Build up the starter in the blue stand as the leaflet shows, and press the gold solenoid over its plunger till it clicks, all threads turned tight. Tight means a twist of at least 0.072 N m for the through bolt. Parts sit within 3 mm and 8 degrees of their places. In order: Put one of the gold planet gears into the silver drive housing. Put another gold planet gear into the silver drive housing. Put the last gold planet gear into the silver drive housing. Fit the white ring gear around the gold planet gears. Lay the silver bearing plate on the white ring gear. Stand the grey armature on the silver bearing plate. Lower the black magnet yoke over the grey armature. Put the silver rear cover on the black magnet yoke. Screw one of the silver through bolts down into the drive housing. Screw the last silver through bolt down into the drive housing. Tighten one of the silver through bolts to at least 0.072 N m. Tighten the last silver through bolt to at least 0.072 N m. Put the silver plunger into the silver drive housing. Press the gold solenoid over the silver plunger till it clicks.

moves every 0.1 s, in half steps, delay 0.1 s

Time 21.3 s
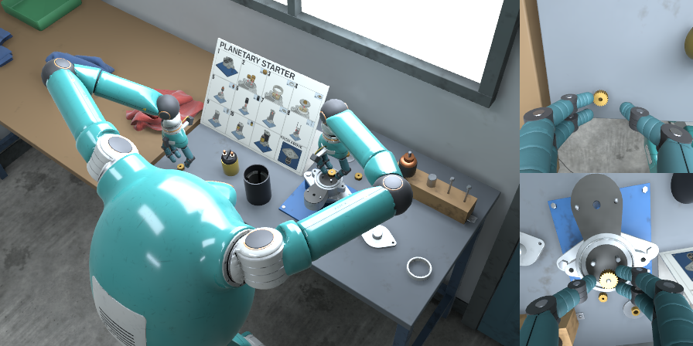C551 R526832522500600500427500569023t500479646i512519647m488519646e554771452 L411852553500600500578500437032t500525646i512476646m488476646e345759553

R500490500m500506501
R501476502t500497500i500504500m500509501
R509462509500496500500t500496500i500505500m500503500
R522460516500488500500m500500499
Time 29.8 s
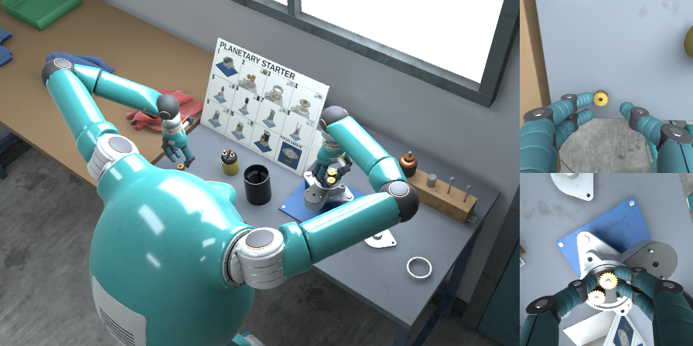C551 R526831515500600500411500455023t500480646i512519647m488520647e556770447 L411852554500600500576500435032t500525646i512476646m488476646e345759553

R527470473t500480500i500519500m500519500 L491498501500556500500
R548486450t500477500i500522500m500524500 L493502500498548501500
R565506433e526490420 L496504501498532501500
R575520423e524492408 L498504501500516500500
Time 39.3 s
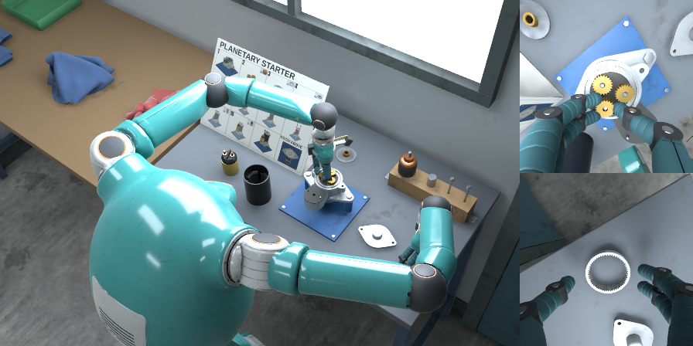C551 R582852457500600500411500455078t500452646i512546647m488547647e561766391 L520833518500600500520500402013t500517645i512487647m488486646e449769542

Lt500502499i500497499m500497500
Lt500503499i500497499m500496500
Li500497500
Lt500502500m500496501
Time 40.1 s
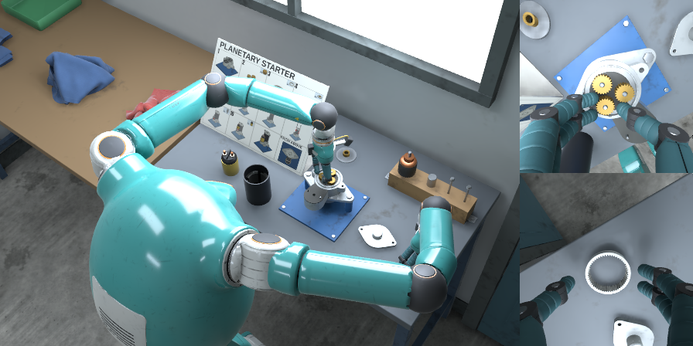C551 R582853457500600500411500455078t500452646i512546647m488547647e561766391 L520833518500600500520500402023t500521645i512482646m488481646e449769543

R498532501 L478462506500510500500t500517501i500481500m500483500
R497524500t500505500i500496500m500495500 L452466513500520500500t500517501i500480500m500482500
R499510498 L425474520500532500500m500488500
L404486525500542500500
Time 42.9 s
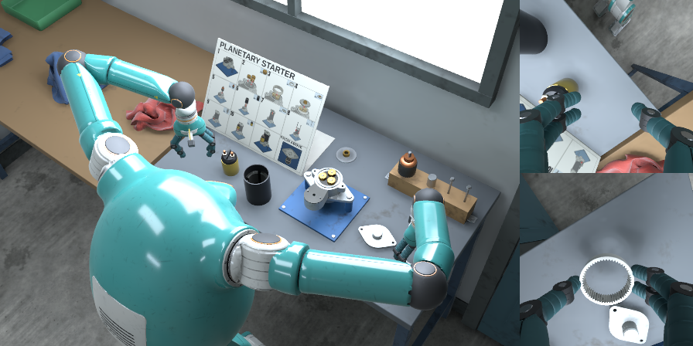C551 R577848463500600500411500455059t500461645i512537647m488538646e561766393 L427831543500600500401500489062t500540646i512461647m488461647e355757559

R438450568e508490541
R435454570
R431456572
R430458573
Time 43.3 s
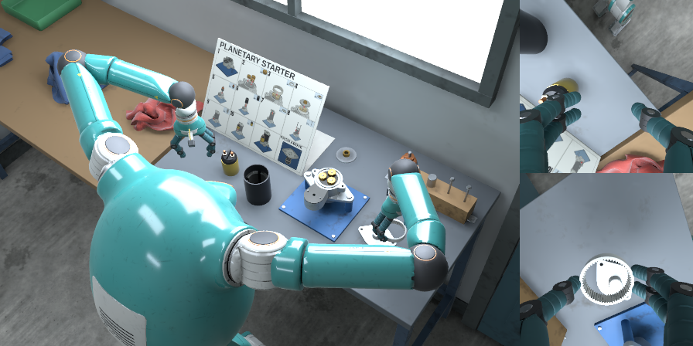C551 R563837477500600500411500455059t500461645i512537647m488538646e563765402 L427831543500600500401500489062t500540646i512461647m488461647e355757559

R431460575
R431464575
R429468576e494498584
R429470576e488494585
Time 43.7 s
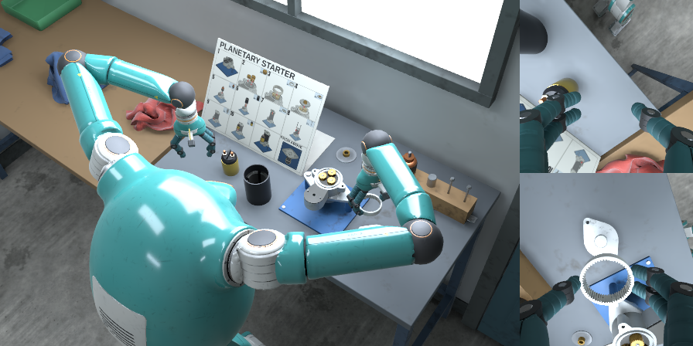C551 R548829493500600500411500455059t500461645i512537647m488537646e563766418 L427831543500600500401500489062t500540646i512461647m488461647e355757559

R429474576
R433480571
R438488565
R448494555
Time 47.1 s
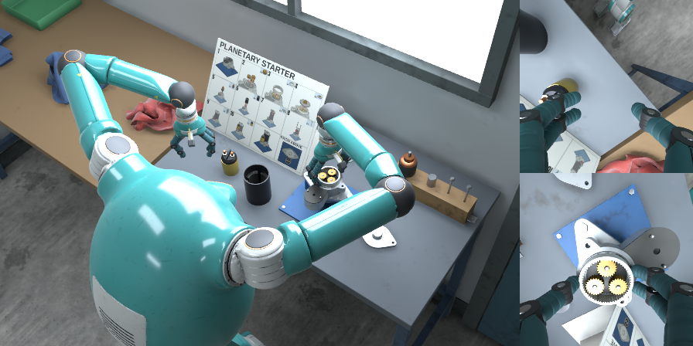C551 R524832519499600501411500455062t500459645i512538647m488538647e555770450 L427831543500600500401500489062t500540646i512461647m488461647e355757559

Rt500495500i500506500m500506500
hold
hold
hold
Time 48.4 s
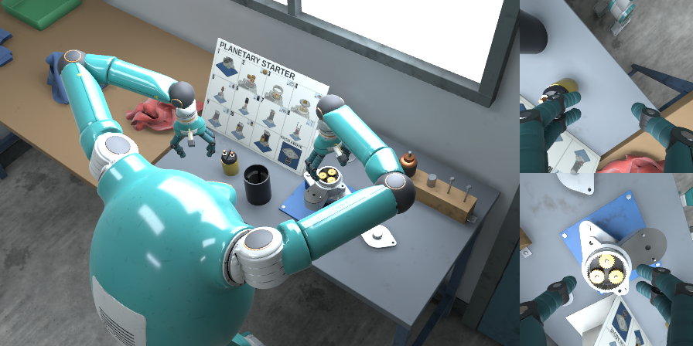C551 R524825519500600500411500455074t500454645i512545647m488545646e555767450 L427831543500600500401500489062t500540646i512461647m488461647e355757559

Rt500498500i500502500m500502500
Rt500491502i500509502m500509502
Rt500481502i500519502m500519502
Rt500478501i500524500m500524500
Rt500481498i500520498m500520498
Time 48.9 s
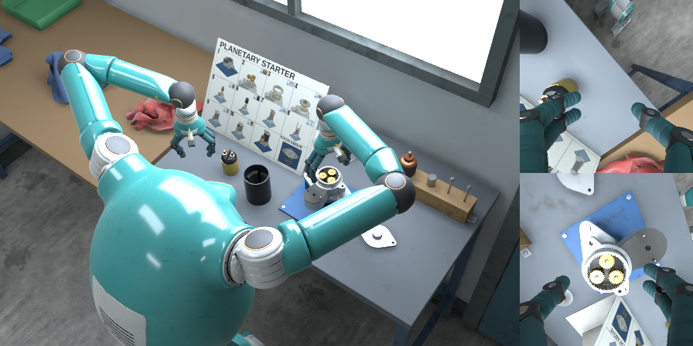C551 R524825519500600500411500455101t500441648i512558649m488558649e555767450 L427831543500600500401500489062t500540646i512461647m488461647e355757559

Rt500488498
hold
hold
hold
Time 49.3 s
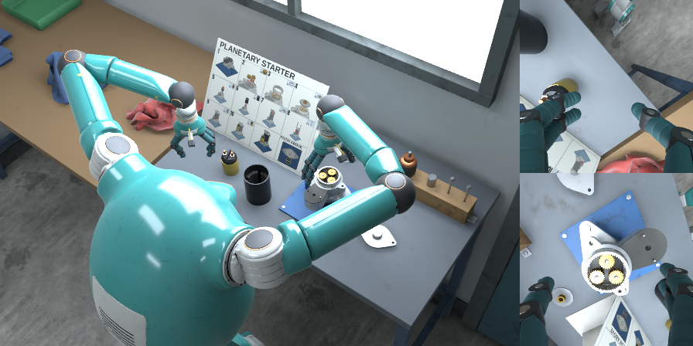C551 R524825519500600500411500455126t500425646i512573647m488574647e555767450 L427831543500600500401500489062t500540646i512461647m488461647e355757559

R500496500500490500500t500509500i500492500m500491500
R500494500500480500500t500512500i500488500m500488500
R501498502500476500500t500511500i500489500m500488500
R501504502500478500500t500508499i500490499m500489499
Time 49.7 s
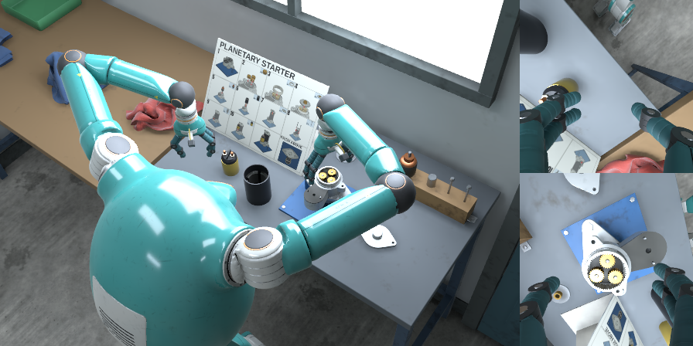C551 R524825519500600500415500447112t500435646i512564647m488564647e555767450 L427831543500600500401500489062t500540646i512461647m488461647e355757559

Rt500507500i500490500m500489500
R500502500500496500500t500506500i500489500m500488500
Rt500506500i500488500m500488499
Rt500507500i500489498m500488496
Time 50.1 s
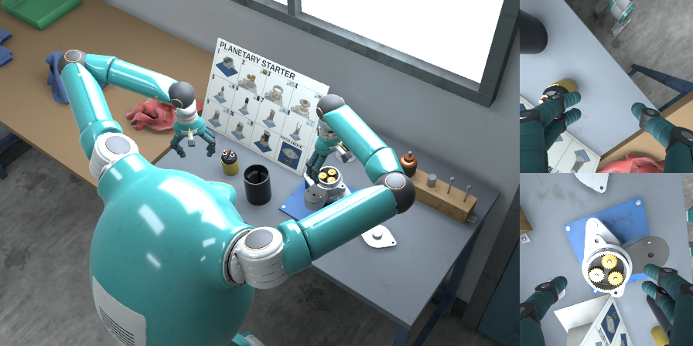C551 R524825519500600500420500440091t500443646i512552647m488551647e555767451 L427831543500600500401500489062t500540646i512461647m488461647e355757559

Rt500508500i500489493m500488490
Rt500508500i500488487m500487486
Rt500509497i500488486m500489488
Rt500509493i500489490m500490493
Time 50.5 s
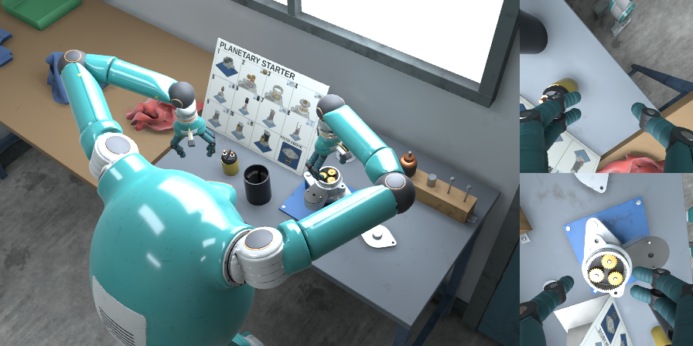C551 R524825519500600500420500440066t500452646i512536638m488533635e555767451 L427831543500600500401500489062t500540646i512461647m488461647e355757559

Rt500509490i500490496m500491498
Rt500512487i500492499m500494500
Rt500511490m500496500
Rt500509494
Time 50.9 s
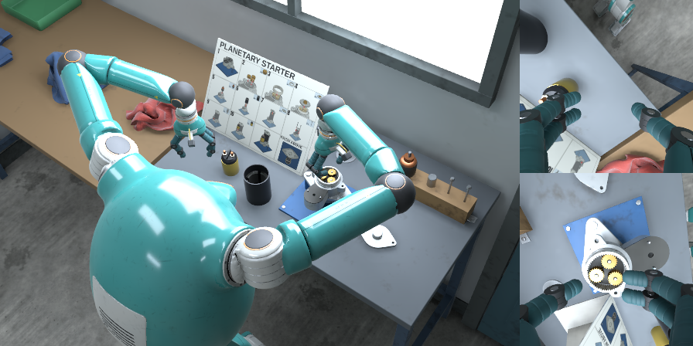C551 R524825519500600500420500440041t500466634i512524631m488524631e555767451 L427831543500600500401500489062t500540646i512461647m488461647e355757559

Rt500506498
Rt500505500
Rt500497501i500499499m500499499
Rt500502500i500501500m500500499
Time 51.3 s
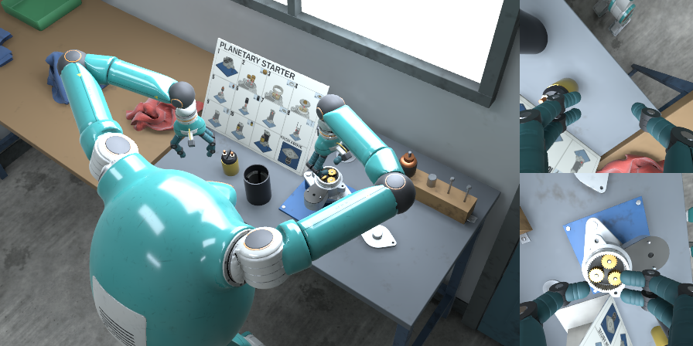C551 R524825519500600500420500440033t500472630i512522630m488523630e555767451 L427831543500600500401500489062t500540646i512461647m488461647e355757559

hold
Rt500504499i500501500
hold
Rm500500501
B504500500
B517500500
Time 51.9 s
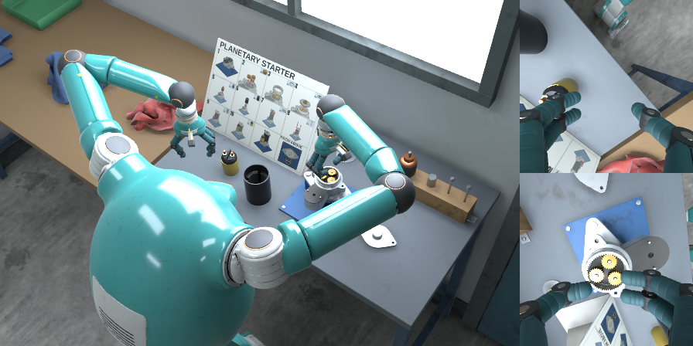C551 R524825519500600500420500440030t500476629i512523630m488523630e555767451 L427831543500600500401500489062t500540646i512461647m488461647e355757559

B532501500
B543501500
B544501500
B535501500
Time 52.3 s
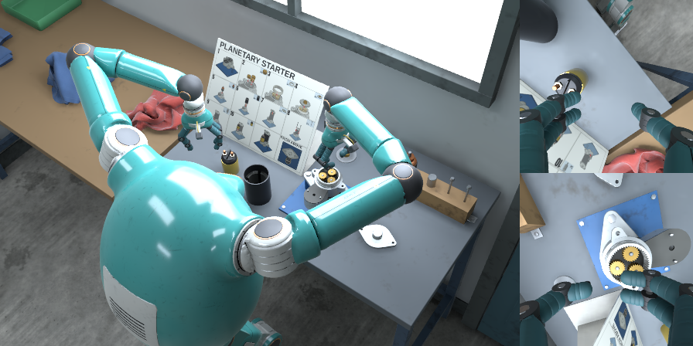C551 R531825528500600500420500440030t500476629i512523630m488523631e562767460 L434831552500600500401501489062t500540646i512461647m488461647e362757568

B518500500
hold
hold
hold
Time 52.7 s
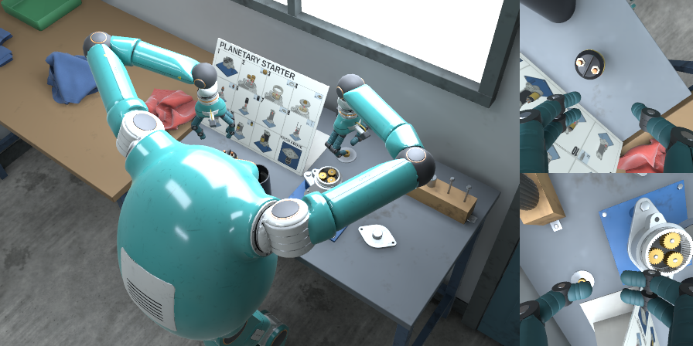C551 R537825537500600500420500440030t500476629i512523630m488523631e568767468 L440831560500600500401500489062t500540646i512461647m488461647e368757576

hold
hold
R500500500
hold
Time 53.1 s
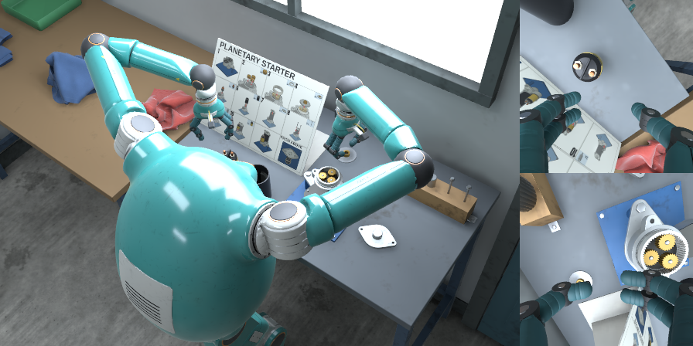C551 R537825536500600500420500440030t500476629i512523630m488523631e567767467 L440831559500600500401500489062t500540646i512461647m488461647e368757575

hold
hold
R501508509
R503516518
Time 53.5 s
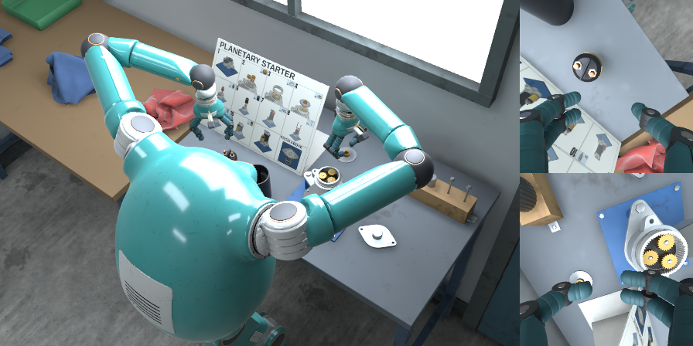C551 R537825536500600500420500440030t500476629i512523630m488523631e567767467 L440831559500600500401500489062t500540646i512461647m488461647e368757575

R504532536
R506546552
R510560565
R510566572
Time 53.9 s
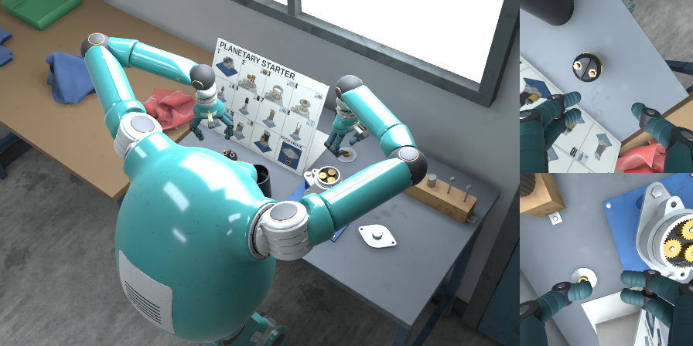C551 R538832543500600500420500440030t500476629i512523630m488523631e564771473 L440831559500600500401500489062t500540646i512461647m488461647e368757575

R509566567
R509562560
R508554549
R504546536
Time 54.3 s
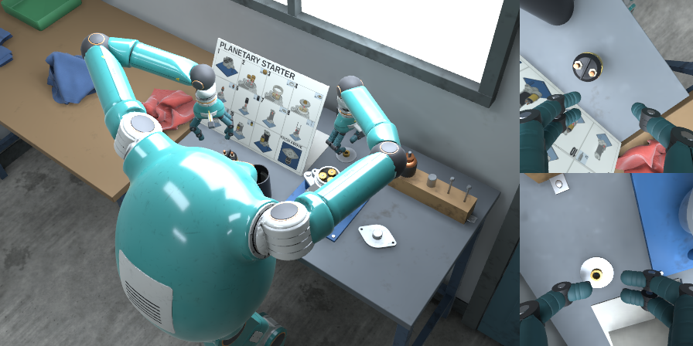C551 R540845557500600499420499440030t500476629i512523630m488523631e555779485 L440831559500600500401500489062t500540646i512461647m488461647e368757576

R504536522
R502528513
hold
R500504500
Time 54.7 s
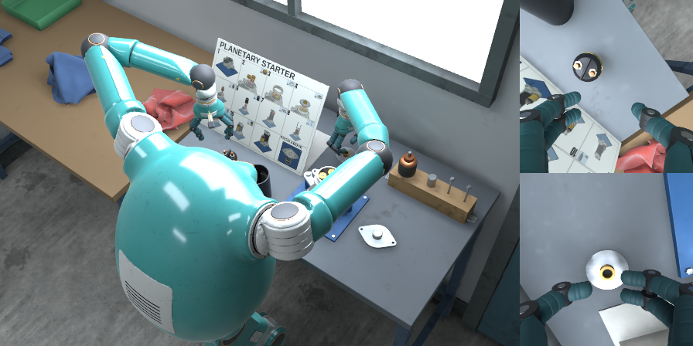C551 R541854563500600500420500440030t500476629i512523630m488523631e548784489 L440831559500600500401500489062t500540646i512461647m488461647e368757576

R500500500
hold
R500502500
R502508499
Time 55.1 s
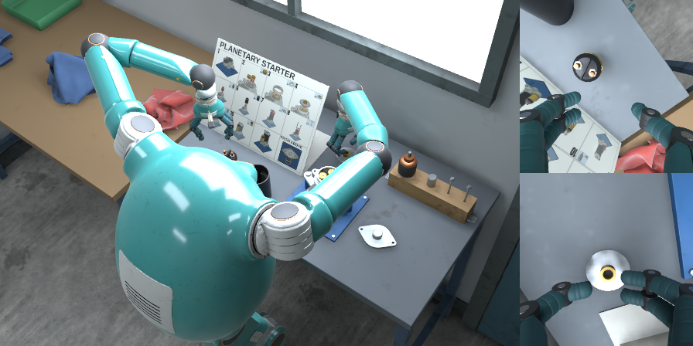C551 R541854563500600500420500440030t500476629i512523630m488523631e548784490 L440831559500600500401500489062t500540646i512461647m488461647e368757575

R502516499
R502526499
R500534497
R500532497
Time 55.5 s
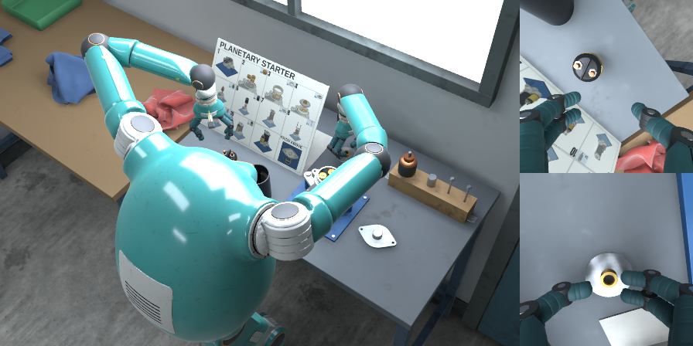C551 R541858563500600500420500440030t500476629i512523630m488523631e548786489 L440831559500600500401500489062t500540646i512461647m488461647e368757575

R500522500
hold
hold
hold
Rt500504500i500495500m500495500
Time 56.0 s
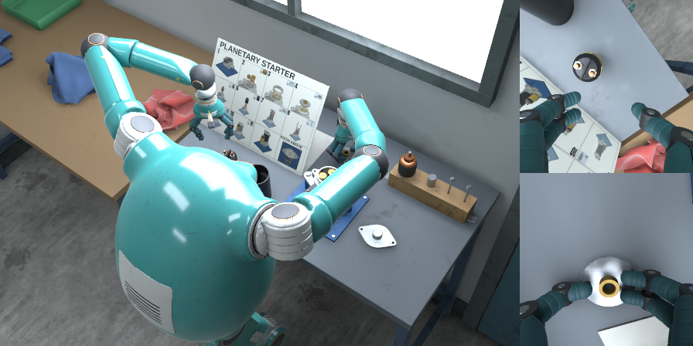C551 R541862563500600500420500440030t500476629i512523630m488523630e547789490 L440831559500600500401500489062t500540646i512461647m488461647e368757575

hold
Rt500504500m500495500
Rt500503500i500495500m500495500
Rm500496500
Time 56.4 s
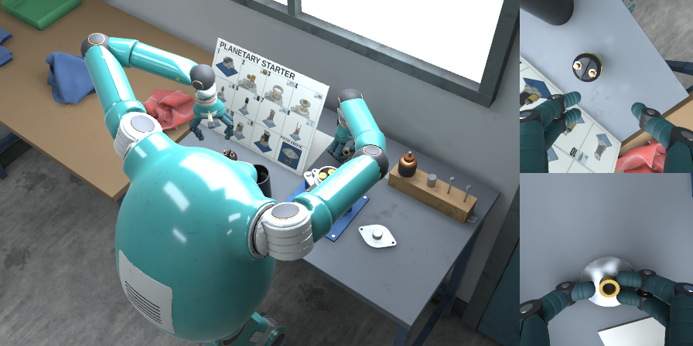C551 R541862563500600500420500440021t500480629i512519630m488518630e547789490 L440831559500600500401500489062t500540646i512461647m488461647e368757576

Rt500502500i500496500m500496500
Rt500503500i500501500m500501500
Rt500504501
Rt500499500i500499500m500499500
Rt500501499i500496499m500496499
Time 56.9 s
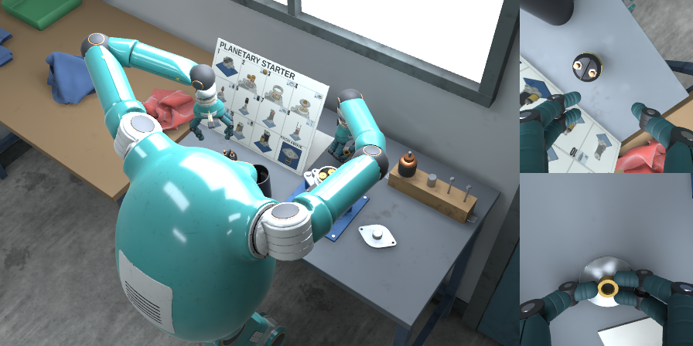C551 R541862563500600500420500440016t500483629i512517630m488516630e547789490 L440831559500600500401500489062t500540646i512461647m488461647e368757575

Rt500502498i500493498m500493498
Rt500504498
Rt500505497i500495498m500495498
hold
Rt500506498m500495498
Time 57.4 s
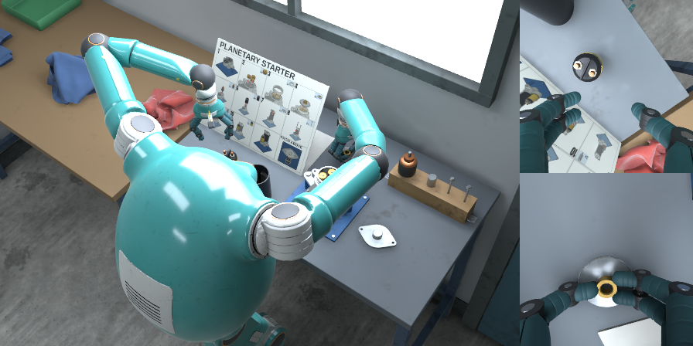C551 R541862563500600500420500440014t500483628i512514630m488514630e547789490 L440831559500600500401500489062t500540646i512461647m488461647e368757576

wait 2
R500492500
R500484500
R500476500
R499470498
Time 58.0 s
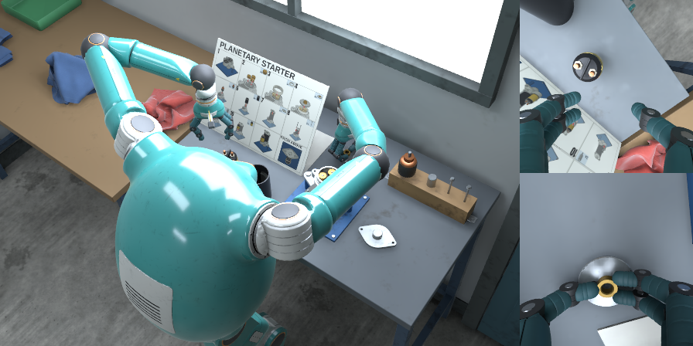C551 R541861563500600500420500440014t500484629i512515630m488514630e547788489 L440831559500600500401500489062t500540646i512461647m488461647e368757576

R498462497
R497454492501500502500
R494442482
R490430473
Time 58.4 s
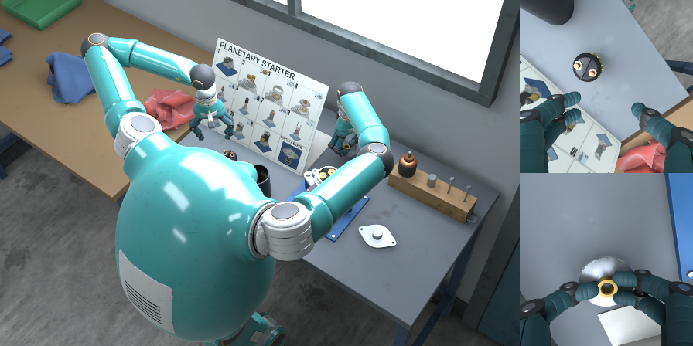C551 R541853562500600501420500440014t500484629i512515630m488514631e550784488 L440831559500600500401500489062t500540646i512461647m488461647e368757575

R484422457
R478422442e543454457
R473428428
R469436421
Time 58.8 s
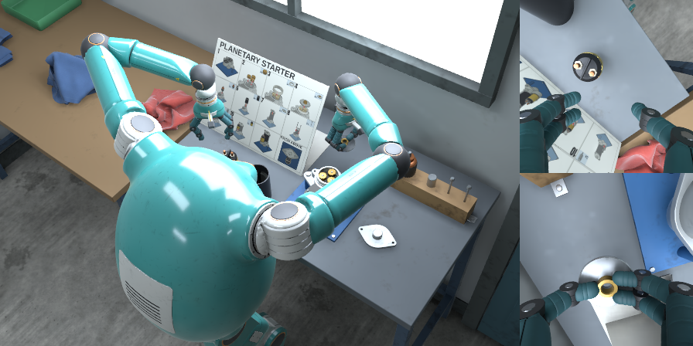C551 R537837553500600501420501440014t500484629i512515630m488514631e559776480 L440831559500600500401500489062t500540646i512461647m488461647e368757575

R468450415
R465460412
R466476416
R469490424
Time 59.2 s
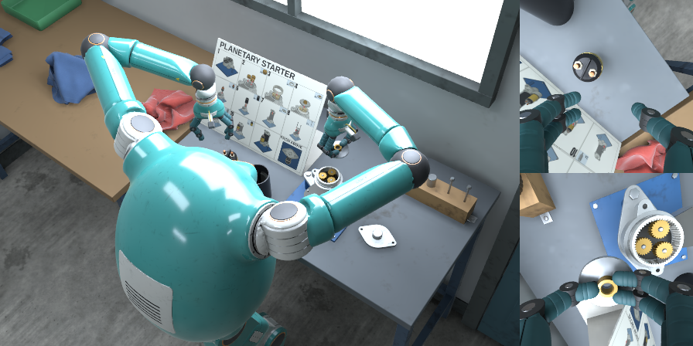C551 R530826535500600501420501440014t500484629i512515630m488514631e567770468 L440831559500600500401500489062t500540646i512461647m488461647e368757575

R476506436
R482518451e513502473
R489526471
R493522488
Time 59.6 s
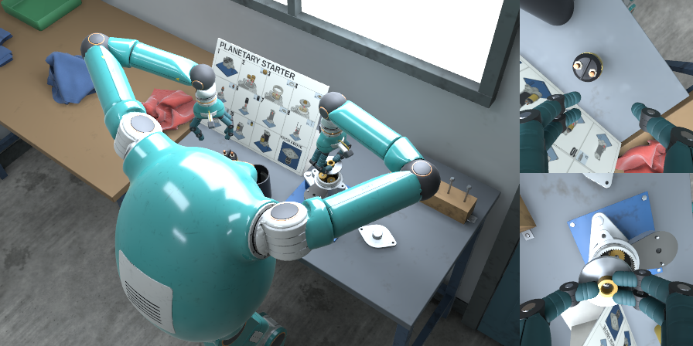C551 R525826521500600501420500440014t500484629i512515630m488514631e570770461 L440831559500600500401500489062t500540646i512461647m488461647e368757575

R496514495
hold
hold
hold
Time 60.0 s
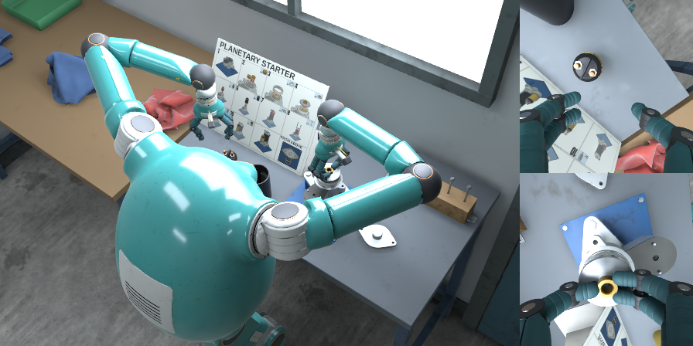C551 R524830519499600501420500440014t500484629i512515630m488514631e571771460 L440831559500600500401500489062t500540646i512461647m488461647e368757576

hold
R498504501
R498508501498500501500
R498508501
R500506500
R500506500
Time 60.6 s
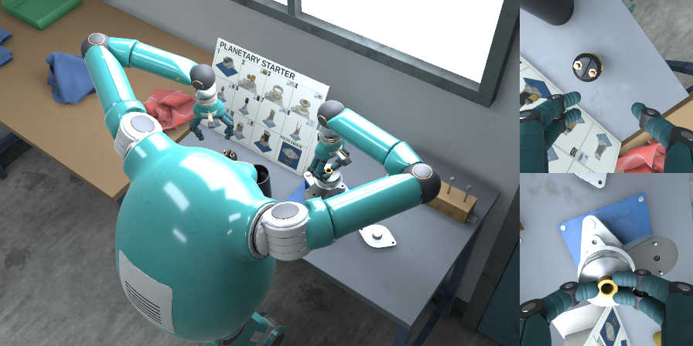C551 R524831519499600500420499440014t500484629i512515630m488514631e571772460 L440831559500600500401500489062t500540646i512461647m488461647e368757576

R500506500
R500506500
R500504500
Rt500504498i500494497m500494496
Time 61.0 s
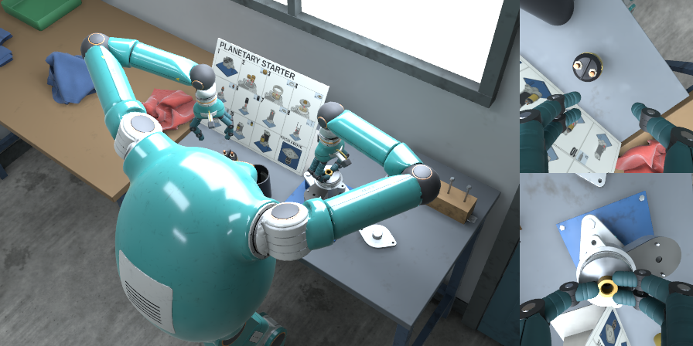C551 R524832519499600500420499440014t500484629i512515630m488514631e571773460 L440831559500600500401500489062t500540646i512461647m488461647e368757576

hold
hold
R500500500t500502499i500497499m500497499
Rt500501500i500501500m500500501
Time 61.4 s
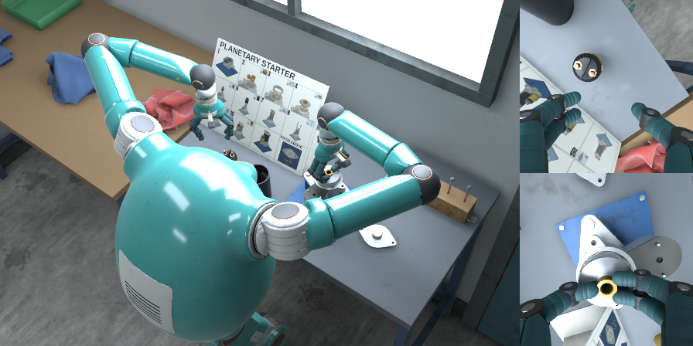C551 R524833519499600500420499440014t500483629i512514630m488514630e571773460 L440831559500600500401500489062t500540646i512461647m488461647e368757576

Rt500499500i500502500m500502500
Rt500497500i500503500m500503500
Rt500496500i500504500m500504500
Rt500493500i500507500m500508500
